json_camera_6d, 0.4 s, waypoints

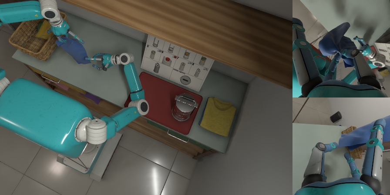R -313 -214 1319, -94 3 33, -2 -100 5, 27, tips 0 -21 123, 90 0 114, 0 20 123, -90 0 114. L -411 -303 1124, 0 35 94, 32 -89 33, 0, tips 0 6 122, 96 0 108, 0 -7 122, -96 0 109. Base. Camera 1330, 0 -34 -94
{"right": {"position": [-0.313, -0.214, 1.319], "rotation": [-0.331, -0.045, -0.943, -0.018, -0.998, 0.054], "gripper": 0.027, "thumb": [0.000, -0.021, 0.123], "index": [0.090, 0.000, 0.114], "middle": [0.000, 0.020, 0.123], "ring": [-0.090, 0.000, 0.114]}, "left": {"position": [-0.411, -0.303, 1.124], "rotation": [-0.948, -0.299, 0.107, 0.318, -0.889, 0.329], "gripper": 0.000, "thumb": [0.000, 0.006, 0.122], "index": [0.096, 0.000, 0.108], "middle": [0.000, -0.007, 0.122], "ring": [-0.096, 0.000, 0.109]}, "base": [0.000, 0.000, 0.000]}

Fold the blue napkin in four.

{"right": {"position": [-0.315, -0.215, 1.319], "rotation": [-0.328, -0.042, -0.944, -0.025, -0.998, 0.054], "gripper": 0.028, "thumb": [0.000, -0.021, 0.123], "index": [0.094, 0.000, 0.110], "middle": [0.000, 0.020, 0.123], "ring": [-0.094, 0.000, 0.111]}, "left": {"position": [-0.411, -0.303, 1.124], "rotation": [-0.948, -0.299, 0.107, 0.318, -0.889, 0.329], "gripper": 0.000, "thumb": [0.000, 0.002, 0.120], "index": [0.096, 0.000, 0.109], "middle": [0.000, -0.002, 0.120], "ring": [-0.097, 0.000, 0.109]}, "base": [0.000, 0.000, 0.000]}
